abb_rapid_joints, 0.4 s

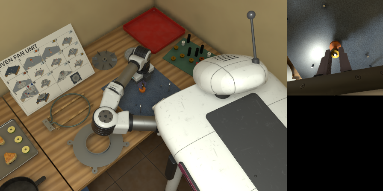R joints -75 101 83 129 77 88 -70, 602 55 112, 1 0 -100, 25 -97 1, 18. Torso joints 641. Base. Camera -189 450 1311, 50 -26 -83, -45 -89 0
MoveAbsJ [-74.9,101.3,82.7,129.2,76.7,88.0,-69.6], vmax, fine, tool0;
g_MoveTo 17.7;
Set_torso [641.5];
Set_base [0.0,0.0,0.0];

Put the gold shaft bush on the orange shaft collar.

MoveAbsJ [-74.9,100.7,84.1,129.6,78.1,87.3,-69.8], vmax, fine, tool0;
g_MoveTo 0.0;
Set_base [-0.2,0.1,0.0];
